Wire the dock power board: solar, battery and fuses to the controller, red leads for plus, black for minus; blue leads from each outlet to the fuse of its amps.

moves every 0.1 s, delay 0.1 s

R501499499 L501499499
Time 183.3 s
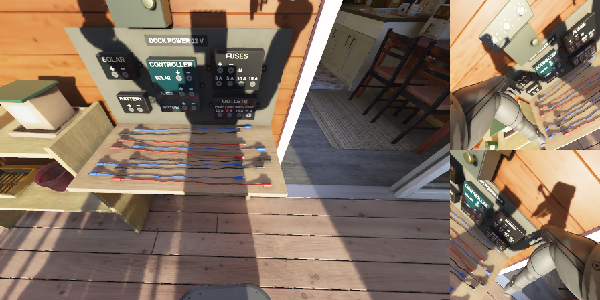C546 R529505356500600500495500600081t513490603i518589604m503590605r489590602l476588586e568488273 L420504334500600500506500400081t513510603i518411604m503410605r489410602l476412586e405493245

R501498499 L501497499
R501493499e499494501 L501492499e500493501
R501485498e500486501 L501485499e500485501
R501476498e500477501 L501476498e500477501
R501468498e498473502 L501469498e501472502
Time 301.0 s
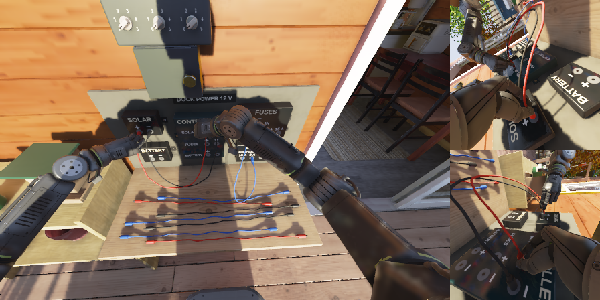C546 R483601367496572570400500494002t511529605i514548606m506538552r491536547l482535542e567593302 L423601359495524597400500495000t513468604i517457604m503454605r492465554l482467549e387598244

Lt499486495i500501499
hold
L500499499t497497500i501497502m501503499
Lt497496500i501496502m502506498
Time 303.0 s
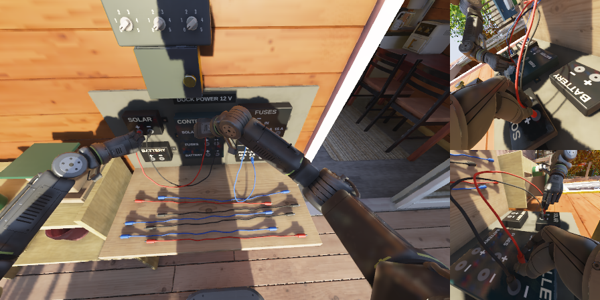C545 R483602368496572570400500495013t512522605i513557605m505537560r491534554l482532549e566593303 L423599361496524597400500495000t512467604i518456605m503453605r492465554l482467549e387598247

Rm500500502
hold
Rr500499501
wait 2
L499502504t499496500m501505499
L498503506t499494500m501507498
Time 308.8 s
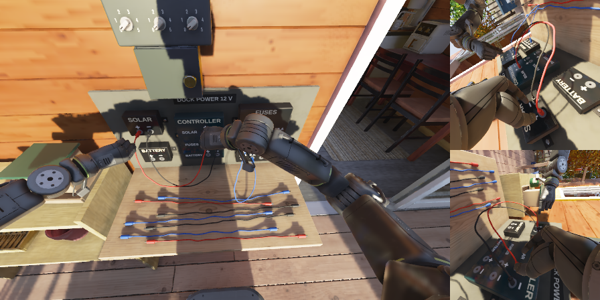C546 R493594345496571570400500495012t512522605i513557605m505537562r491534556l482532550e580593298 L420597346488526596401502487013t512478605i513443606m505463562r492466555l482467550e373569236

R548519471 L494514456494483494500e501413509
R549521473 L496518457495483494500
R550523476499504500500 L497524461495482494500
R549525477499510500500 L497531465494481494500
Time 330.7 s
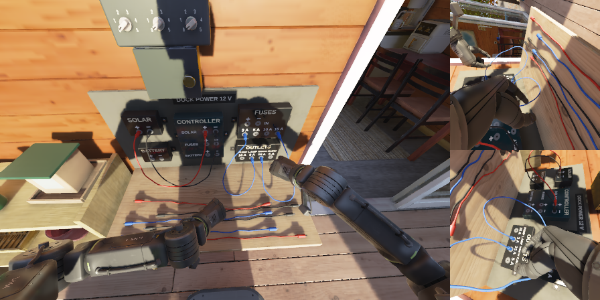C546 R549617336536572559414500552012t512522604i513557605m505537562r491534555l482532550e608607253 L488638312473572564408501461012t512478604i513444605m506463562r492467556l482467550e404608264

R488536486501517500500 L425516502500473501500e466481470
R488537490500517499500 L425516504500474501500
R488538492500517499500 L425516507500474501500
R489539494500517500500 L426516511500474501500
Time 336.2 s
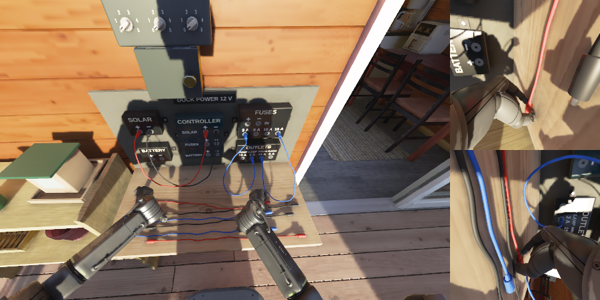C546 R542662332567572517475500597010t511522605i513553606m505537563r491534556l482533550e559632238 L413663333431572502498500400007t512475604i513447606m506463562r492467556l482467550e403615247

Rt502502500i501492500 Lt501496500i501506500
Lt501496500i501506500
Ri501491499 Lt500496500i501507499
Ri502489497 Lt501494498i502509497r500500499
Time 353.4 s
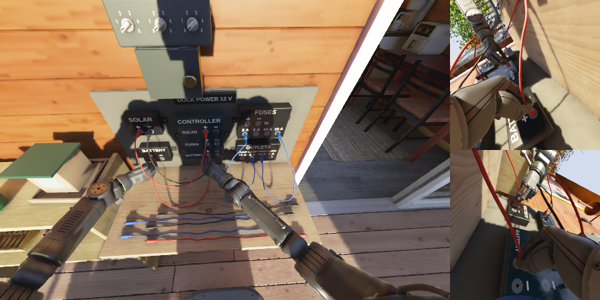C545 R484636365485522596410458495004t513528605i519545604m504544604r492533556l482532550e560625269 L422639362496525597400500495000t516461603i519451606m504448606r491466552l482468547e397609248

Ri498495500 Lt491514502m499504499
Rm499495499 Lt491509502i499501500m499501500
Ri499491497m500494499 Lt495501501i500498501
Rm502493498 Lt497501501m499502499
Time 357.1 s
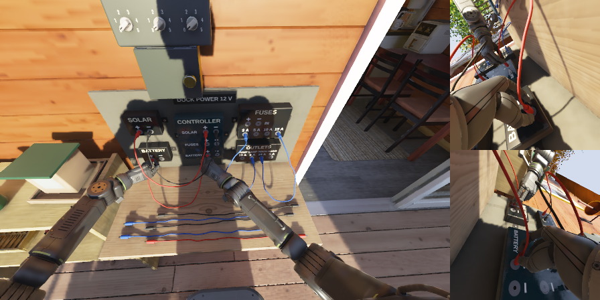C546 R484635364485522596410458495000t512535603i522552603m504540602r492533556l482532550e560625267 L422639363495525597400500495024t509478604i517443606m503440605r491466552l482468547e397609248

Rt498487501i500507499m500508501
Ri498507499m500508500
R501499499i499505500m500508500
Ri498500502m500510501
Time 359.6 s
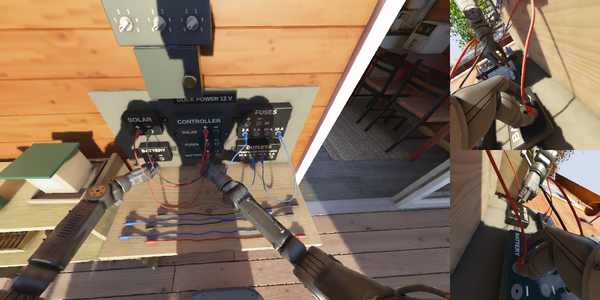C546 R483636362485522596410458495024t510522604i518557605m504560605r492533556l482532550e559626265 L422639360494524597400500494024t509478604i517443606m503440605r491466552l482468547e398611245

Lm500508501
Li500508499m500508500
Li499508498m500510498
Lt501496500m500509498
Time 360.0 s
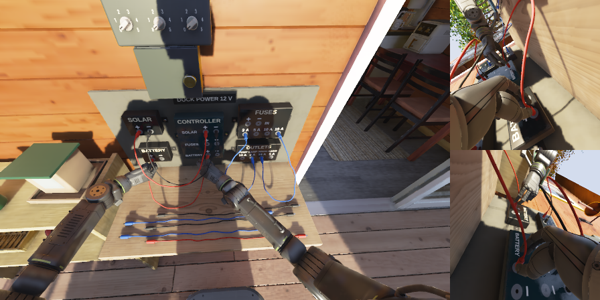C546 R483636362485522596410458495024t510522604i518557605m504560605r492533556l482532550e559626265 L422639360494524597400500494004t511466604i518451605m503448606r491466552l482468547e398611244

Lt501495499i500506499m500508498
Lt502493498i500507498m501511496
Lt502492497i500509497m501511495
Lt502490496i499509497
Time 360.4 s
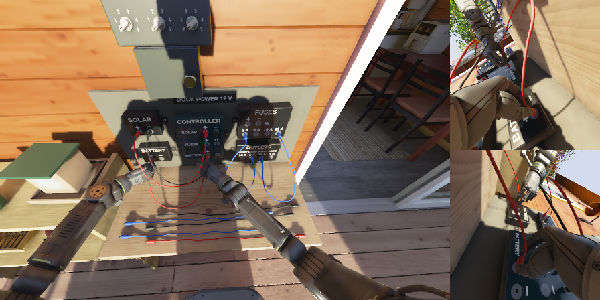C546 R483636362485522596410458495024t510522604i518557605m504560605r492533556l482532550e559626265 L422639360495524597400500494001t512468605i518456605m504452606r491466552l482468547e398611245

Lt502488495i499509497
Lt502485494i498507496
Lt503483493i498504497
hold
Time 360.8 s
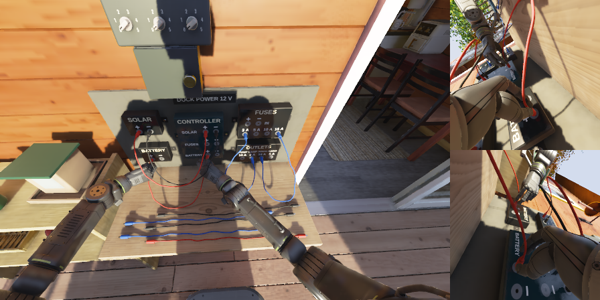C546 R483636362485522596410458495024t510522604i518557605m504560605r492533556l482532550e559626265 L422639360495524597400500494000t511468604i517457604m503453606r491466552l482468547e398611245

Lt501496499i501499500
Rt501506500i500494500m500494500 Lt502494499i502500500
Rt501513499i500493500m499493501 Lt502492499i502501500
Rt501512500i500493500m499492501 Lt503489498i502502500
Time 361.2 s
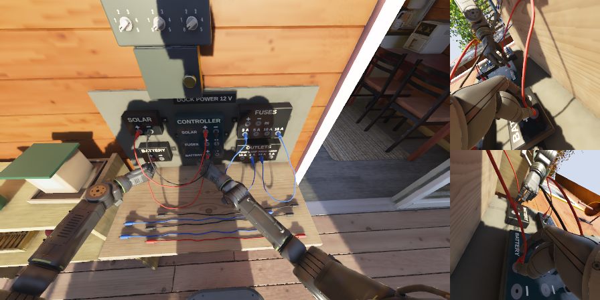C546 R483636362485522596410458495018t510525604i518554605m504558605r492533556l482532550e559626265 L422639360495524597400500494002t512468605i518455604m503453606r491466552l482468547e398611245

Ri500492499m500491500 Lt503487496i500503499
Rm501490498 Lt503485494i498504499
Rt501503499
Rt501504498i499497499m500492497 Lt499498498i497502499
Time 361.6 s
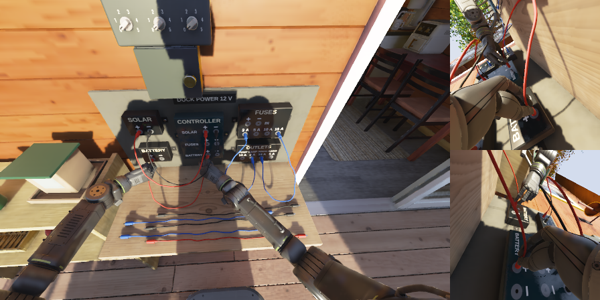C546 R483636362485522596410458495001t511533605i518545605m504548606r492533556l482532550e559626265 L422639360495524597400500494000t513466605i518455605m503452606r491466552l482468547e398611245

Rt501506497i499496499m500491496 Lt500497497i498504498
Rt501508496i499495498 Lt500495496i498503498
Rt502510496 Lt500491495i499504497
Rt503513496 Lt501487495i501505497
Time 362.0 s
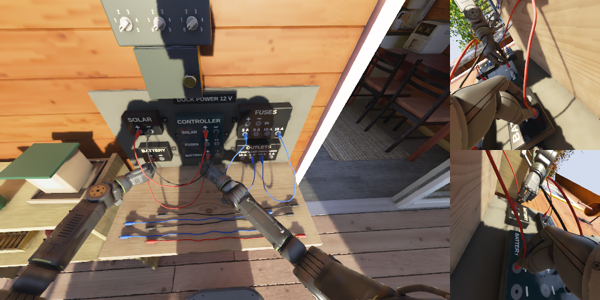C546 R482636362485522596410458495000t511532604i517543604m503547605r492533556l482532550e559626265 L422639360495524597400500494002t513469604i516455604m503454605r491466552l482468547e398611245

Rt504515495 Lt501486496i502506498
hold
hold
hold
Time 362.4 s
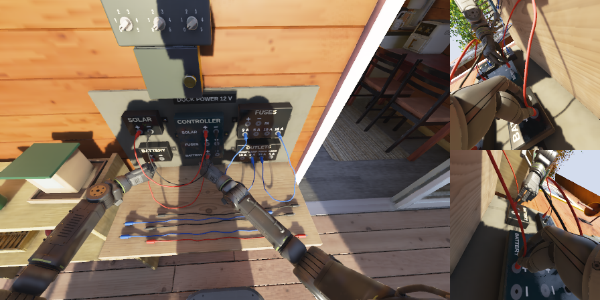C546 R483636362485522596410458495000t512534604i517544604m503548605r492533556l482532550e559626265 L422639360495524597400500494001t513468604i518456604m503454605r491466552l482468547e398611245

R502499501t501502500i501500500 L501499502i499501500
Rt502503500 L501499505i498502500e505503505
R503498502t502504499 L501499508e508504508
R504498503t502508498i500499500 L501499511i498505498e510505511
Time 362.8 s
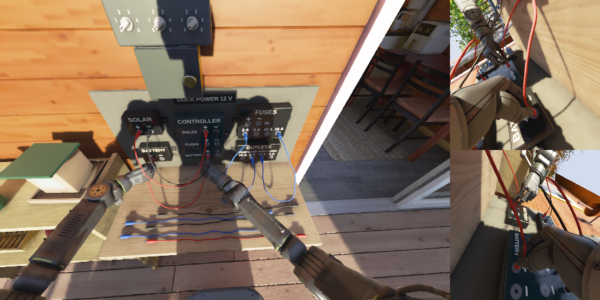C546 R483636363485522596410458495001t512532605i518544604m503546605r492533556l482532550e559626266 L422639361495524597400500495001t513468604i517454605m503454605r491466552l482468547e399612245

R503498504t502510497i499499500 L501499513i499508497e509504513
R503499505t502512496i499498500 L500499514i500510496
L499499513
R502501506 Li502504499
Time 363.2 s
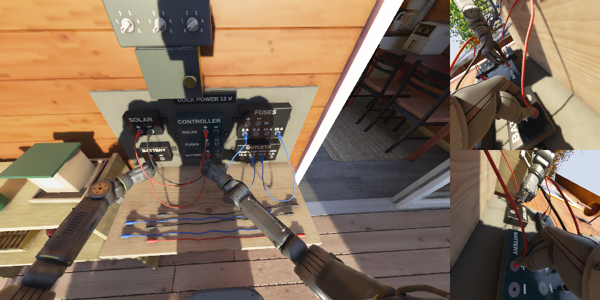C545 R483635364485521596410458495000t514534605i518545605m503544604r492533556l482532550e559626268 L422639363495524597400500495001t514468604i517454605m503455605r491466552l482468547e401613248

R501502507t499501499i500497498 L499501511i502506498
R501502507i500498498 L499501508i501506497
R500501507t498497500i499497498 L500502504500500500500
R501501508t498497500i499494497 L501502500
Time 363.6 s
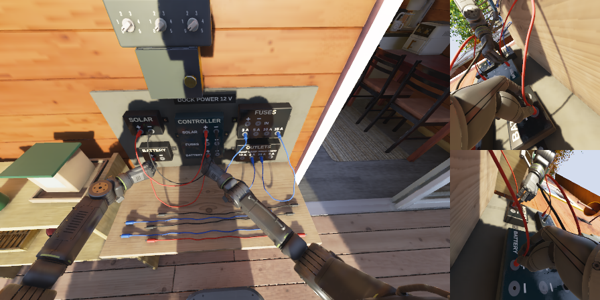C545 R484635365485521596410458495000t514535604i518546605m504539601r492533556l482532550e560626269 L422638364495524597400500494000t515466603i520453605m504459602r491466552l482468547e401613249

R501501507i499492497 L502502499
Rt497499501i499490496
hold
hold
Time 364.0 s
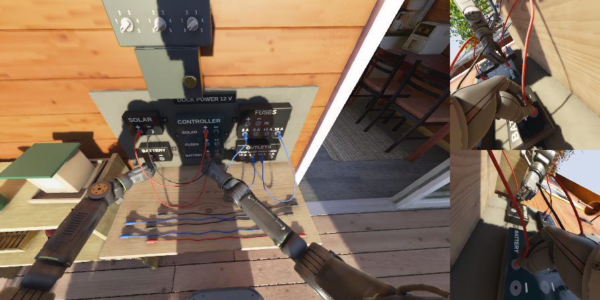C545 R484635365485522596410458495000t514532604i518544604m504536600r492533556l482532550e560625268 L422639362495524597400500494000t514465603i520453605m504461602r491466552l482468547e401613247

Rt498504499i500499500
Rt498506498
Rt498507498i500498500 Lt500493497i499505498
R500499507t497508498i499496500 Lt500498499i500502499m500501500
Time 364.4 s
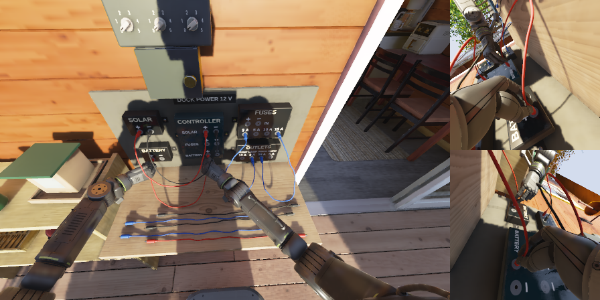C545 R484635365485522596410458495000t514534604i518545605m504537600r492533556l482532550e560625268 L422639362494524597400500494000t514465603i520453605m504461602r491466552l482468547e401613247

R499499508t497508498i499494499 L502500500t500501500i500499500m500501500
R499499510i499493498 Lt500501500i500499500m500499500
R499499512 Lt500502500i500498500m500499500
R500499512 Lt500502500i501497500
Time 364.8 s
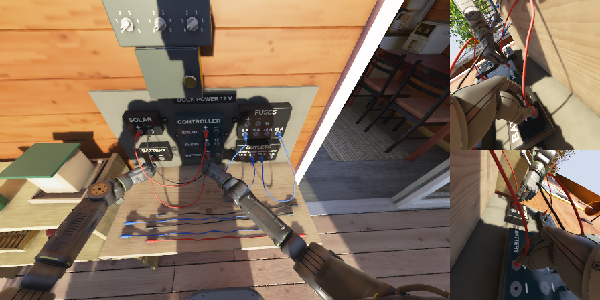C545 R483635365485522596410458495000t514535604i518545606m504538600r492533556l482532550e560625268 L422639362495524597400500495000t514467603i521452605m504461602r491466552l482468547e401613247

L501500500t500508500i499493500m501507488r500500501l500500501
R501499509t495499499i500503500 Lt499509501i496494501m501508478r500500502
R501499506i500506501 Li495495501m501505473l500500501
R501500502t494499498i500508501 Lt499504501i495498500m501498477r500500502l501500501
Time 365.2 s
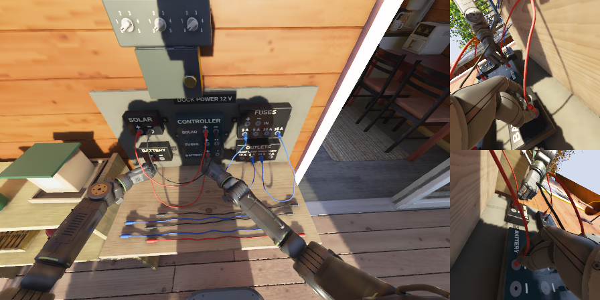C545 R483635366485522596410458495000t514534604i518547606m504537600r492533556l482532550e559625269 L422639362495524597400500495007t514476604i517444606m505468580r491466554l482468548e401613247

R501500497i500505500 L501500500m500498487l501500501
R501499496t493501499i500500499 Lt499501500i497500499m500497492
R500499496t494502500i500493498 Li498500500m500499497l500500501
Lm500499498
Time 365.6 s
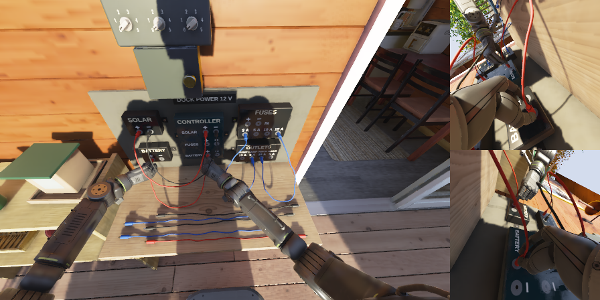C546 R484635364485522596410458495000t511533603i518549605m504538601r492533556l482532550e560625267 L422639361495524597400500495010t513477604i513444605m505465565r491466555l482468550e401613245

Ri500494499
Ri499492498
Ri499490497 Lm500499499
Ri499488496
Ri499488495
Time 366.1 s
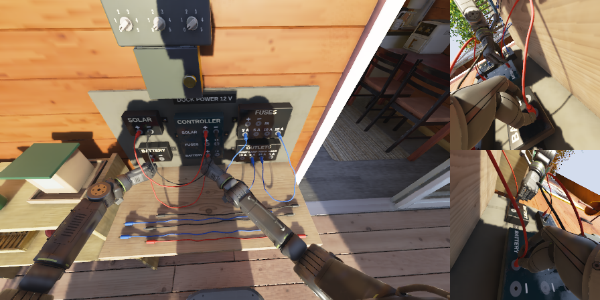C546 R483635364485522596410458495000t510533604i518544605m504539601r492533556l482532550e560626266 L422639361495524597400500495011t513477604i513444605m505464564r491466555l482468550e401613245

Lm500499499
Ri498494497
R501499500i498497498
R501499502i498500499
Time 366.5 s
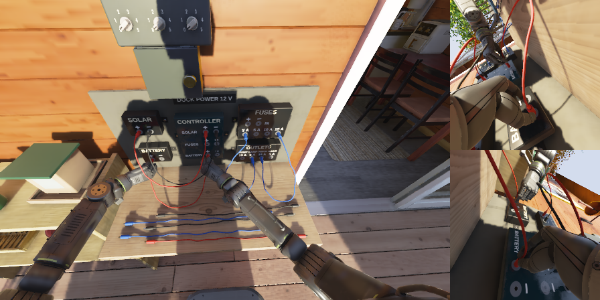C546 R483635364485522596410458495000t509532604i517544605m504538601r492533556l482532550e560626266 L422639361495524597400500495011t513477604i513444605m505463563r491466555l482468550e400613245

R501498505i500501499
R500499508i501500499
R500499511i502497498
R500499513i502494498
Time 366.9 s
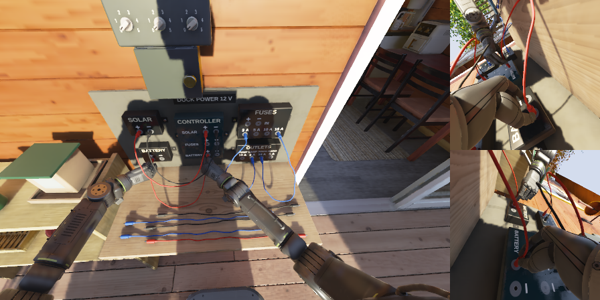C546 R483635365485522596410458495000t509532604i517546604m504539601r492533556l482532550e559625268 L422639361495524597400500495012t513477604i513444605m505463562r491466555l482468550e400613246

R500499514i501492498
R500499513i499492498
R499499512i498494499
R500499509i497496499
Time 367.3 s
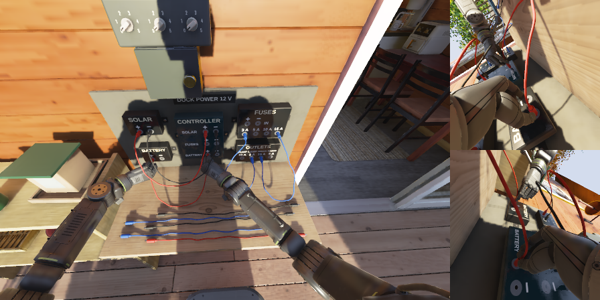C545 R483635367485522596410458495000t509529605i519542604m504537599r492533556l482532550e559625270 L422638362495524597400500495012t513477604i513444605m505463562r491466555l482468550e400613247

R500500505i498497499
R502500500
R502500497
R502500497
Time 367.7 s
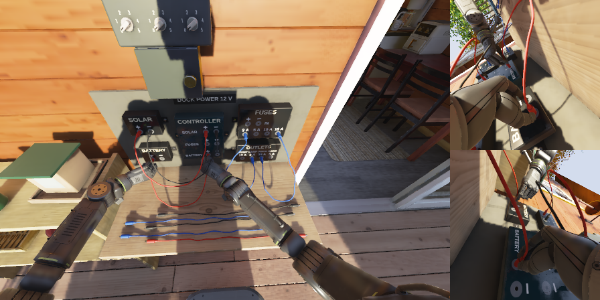C545 R483635366485522596410458495000t507527605i517542604m504536599r492533556l482532550e559625269 L422639362495524597400500495012t513477604i513444605m505463562r491466555l482468550e401613246

Ri501501500
R501499498t499506498i501502499
Rt498504499i501504500m500501501
Rt497503499i500503499
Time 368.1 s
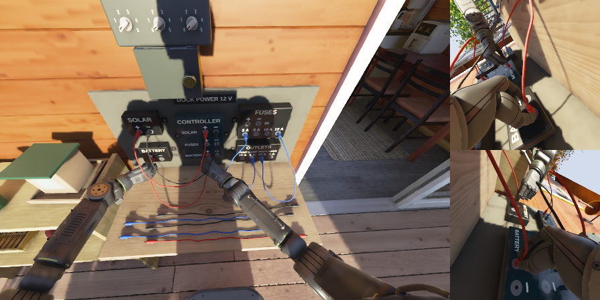C546 R483635365485522596410458495000t507529605i518545604m504538600r492533556l482532550e559625267 L422639361495524597400500495012t513477604i513444605m505463562r491466555l482468550e400613245

Ri499500499m500501501
Rt498504499i499498500
hold
Ri500497500e496501498
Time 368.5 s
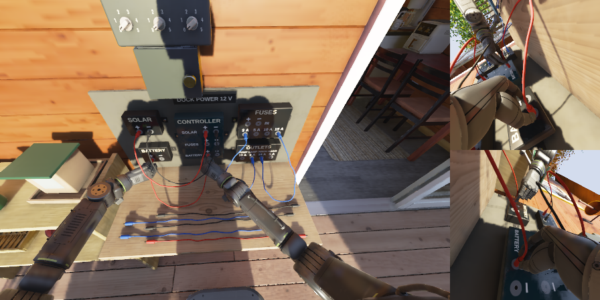C546 R483635365485522596410458495000t505529605i517546604m504538601r492533556l482532550e559625267 L422639361495524597400500495012t513477604i513444605m505463562r491466555l482468550e400613245

Ri500496500
Ri500495499e493502496
Rt507500500i498499500m500496493
R502498497t507495500i493512500m501494471 L501497498498501500500
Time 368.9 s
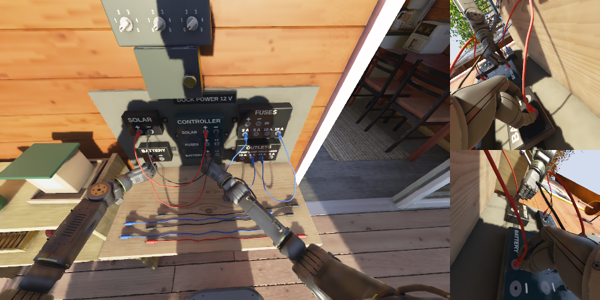C546 R483635364485522596410457495000t506529605i518544605m504538601r492533556l482532550e559626267 L422639361495524597400500495012t513477604i513444605m505463562r491466555l482468550e401613245

R504495492t507492499i494517500m500498463 L501494495496502500500
R511489483t504494499i495517499m501502472 L501488490491503500500
R519485472t501497500i499506500m501502490 L501483484486503499500
R533488463i500499500 L498479479481500499500
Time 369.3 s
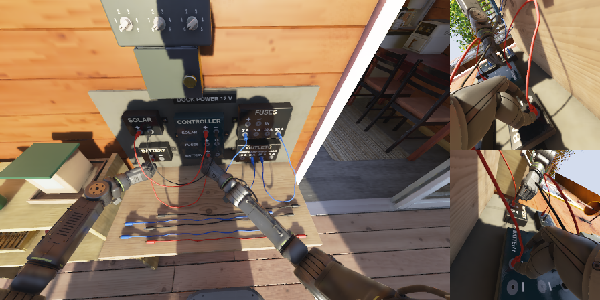C546 R486633361485522596410458495014t513522604i512560605m505536563r492533556l482532550e562627263 L423637359497531595400500497012t513477604i513444605m505463562r491466555l482468550e396609245

R546494459m500501499 L494478475478497498500
R557499459m500501499 L488478476477493499500
R562503460500502500500 L482478478477490499500
R565505461497506500500 L477478480478487500500
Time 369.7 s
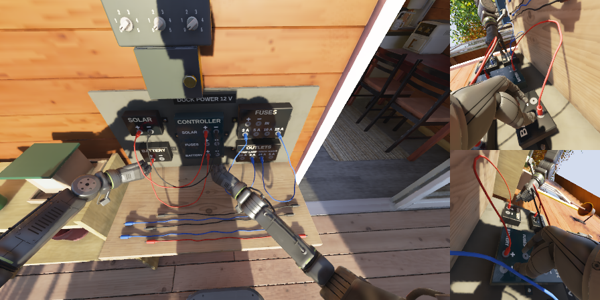C546 R500632349485522596409458496012t513522605i512558605m505536562r492533556l482532550e576627251 L419631352493552585400500492012t512477604i513444605m505463562r491466555l482468550e382592244

R565506462494511501500 L474479481480485501500
R565506462491516501500 L474484479482483502500
R565507463489520500500 L477489476484482503500
R565508463488522500500 L484500473485480503500
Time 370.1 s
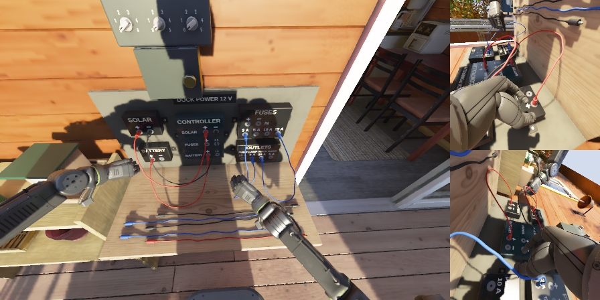C546 R520634337497530595410457511012t513522605i512558605m505536562r492533556l482532550e585625232 L411626346479567571403495477012t512477604i513444605m505463563r491466555l482468550e376578242

R566509464488523500500e497489432 L493510471486479504500
R566509464487524500500 L502520470488478504500
R566510464487524500500 L510526471490476505500
R566510464487525500500 L515530472493475505500e507523497
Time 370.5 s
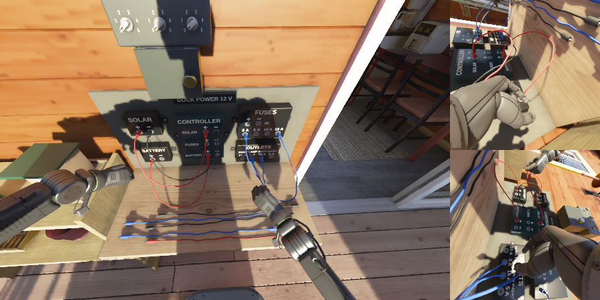C546 R537636328516541590415460533012t513522605i512558605m505536562r492533556l482532550e585623218 L409630338464574557409487460012t512477604i513444605m505463562r491466555l482468550e375574240

R566511464487525500500 L520532474496474505500
R566512464487525500500 L523532475499474504500
R566513465487524500500 L526531476501474504500
R566515467486524500500 L529530477503474503500
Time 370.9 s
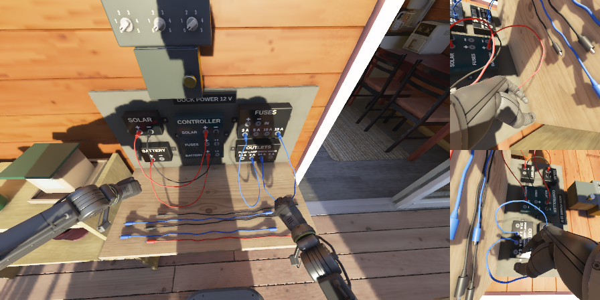C546 R560641316538554575428467561012t513522605i512558605m505536562r492533556l482532550e581616198 L415642328446575539426480436012t512477604i513444605m505463563r491466555l482468550e379587239

R566518472486524500500 L532529479505474503500
R559524485486525500500 L534526481507474502500
R550530501486525500500 L536524483509474502500
R529533521486525500500e478532537 L537519486510475501500
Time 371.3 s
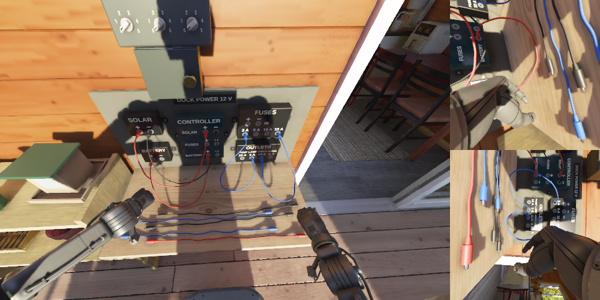C545 R578647310554563555445477580012t513522605i512558605m505536562r492533556l482532550e577614194 L424650322436571527446483418012t512477604i513444605m505463563r491466555l482468550e390605237

R507532538486524500500e478540557 L537515490511475500500e557553494
R488524545486524500500e477540569 L536510494511476499500e562549492
R476514544487524500500e477534573 L533506496510476498500e571547487
R472504536488522500500e478526568 L528504498509476498500e578542483
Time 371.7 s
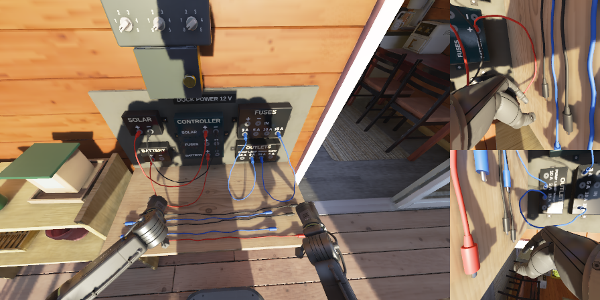C546 R579656320565570530467489594012t513522605i512558605m505536562r492533556l482532550e570626212 L435654319430570518469493405012t512477604i513444605m505463563r491466555l482468550e408620234

R473498527489520500500e481518559 L522502498507476497500e581536482
R479495517492514500500e488511545 L516501498505479497500e573526485
R486495510495509500500e496505530 L510501498503483497500e559517489
Re500502516 L505501498501489498500e539509493
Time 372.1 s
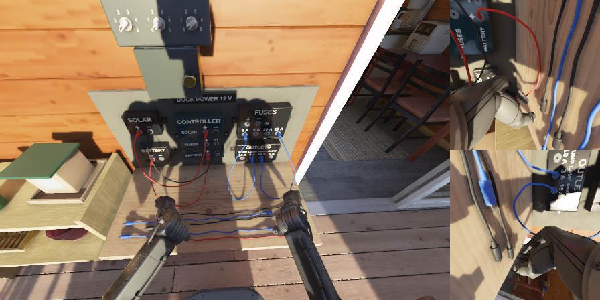C546 R572655327569571512484499599012t513522605i512558605m505536562r492533556l482532550e566630227 L441655318430571506491499400012t512477604i513444605m505463563r491466555l482468550e430630229

hold
L501500499
R499500500
hold
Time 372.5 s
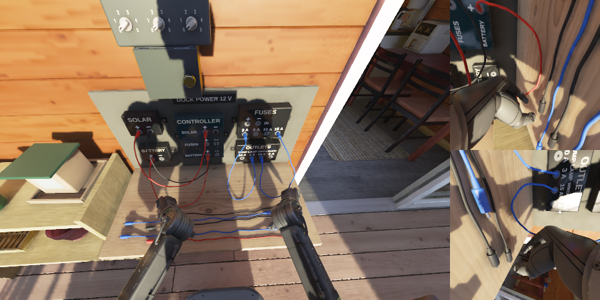C546 R571655327569572510486500599012t513522605i512558605m505536562r492533556l482532550e566630229 L441655318431572502496500400012t512477604i513444605m505463563r491466555l482468550e435631228

hold
hold
R500499499
hold
L499500499
R499499499
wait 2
R500499499
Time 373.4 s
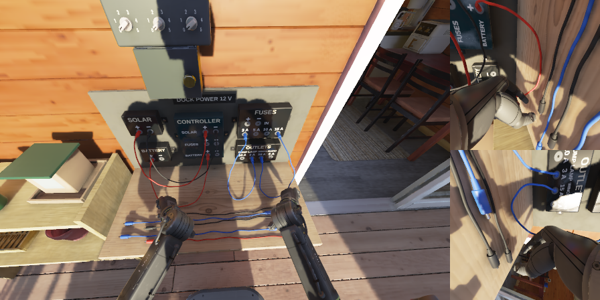C546 R571655327569572510486500599012t513522605i512558605m505536562r492533556l482532550e566630229 L441655318431572502496500400012t512477604i513444605m505463563r491466555l482468550e435631228

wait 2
R501506499499501501500e508499502 L500506499t500498499i500503499e507501495
R501512499e515498504 L500512499t501490497i501511497m500500498r500500499l500499499e513501492
R501516499e514497504 L500516499t500496499i500504499m500500499r500501500l500499500e513501492
R501516500 L500516500501500500500t501488497i501511497m500500498r500500499l500499499
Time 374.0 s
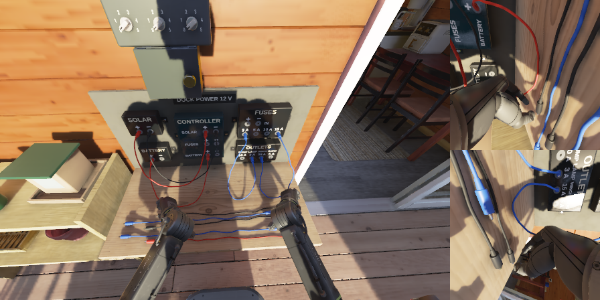C546 R571658327569572509487500599012t513522605i512558605m505536562r492533556l482532550e569630230 L441658318431572502496500400002t513471603i514451604m505463561r491466555l482467549e438631227

R501515500 L500514500t502481493i503518492m500500497r500500498l501500498
R500512499 L500512499t500506502i499494502m500500501r500500501l501500501
R500509499 L500509499l500500501
Lt501513504i497488503
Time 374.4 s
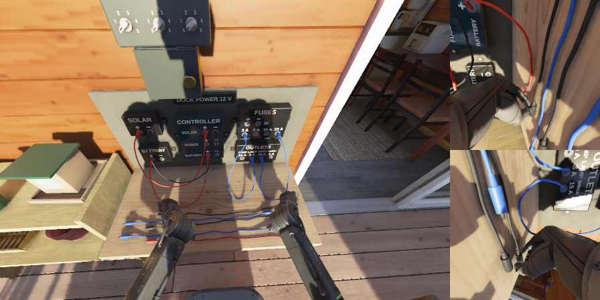C546 R571662328569572509487500599012t513522605i512558605m505536562r492533556l482532550e569630230 L441661319431572503497501400000t512468602i515452604m505463561r492466554l482467549e439631226

Lt501509502i498494501m500500501
Lt500502500i499499500
Li500501500
Rt501505499i501497500
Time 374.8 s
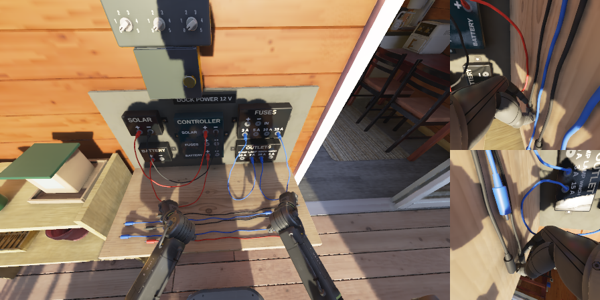C546 R571663328569572509487500599012t512522605i512558605m505536562r492533556l482532550e569630230 L441663319431572503496500400011t512477604i512445606m505463562r492466556l482467550e439631226

Rt502512497i502490498m500500498r500500498l500501498 Lt500496500i500504500
R501500499t503519494i503483495m500500497l501500498 L499500499t500495500i500506500
Rt502518494i503481494r500500497l501500498 Li501507500
R501500499m500500497l501500498 Lt500495500i501507500
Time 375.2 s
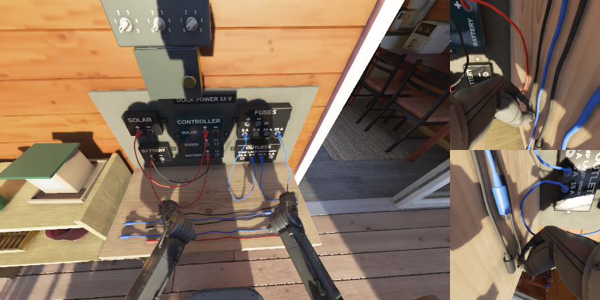C546 R571663328568572509487500599000t513531603i514552604m505536560r492533554l482533548e569630230 L441663319431572503496500400006t512474604i513448606m505463562r492466556l482467550e439631226

Rt501514494m500500497r500500498 Lt500496500i501508499
Rt502515494i503484494r500500498l500500498 L499501499t500497499i501507498
Rm500500497r500500498l500500498 Lt502489496i503515494m500500498r500500498l501500499
R501501499t502515494r500500498 Lt502481492i504521490m500500497l501500498
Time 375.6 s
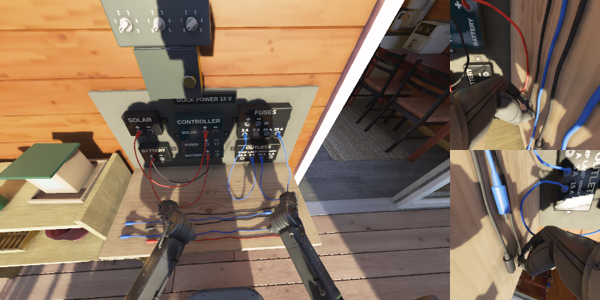C546 R571662328569572509487500599000t513532603i514551604m505536557r492533551l483533546e569630230 L441663319431572503496501400003t512473605i513451606m505463562r492466555l482467550e439631226

Lt502479492i504522490r500500497
Rt502516494i501483493m500501498r500501498l500501498 Li504522490m500500497l500500498
Lt503480492r500500498l500500498
Lm500500497r500500498
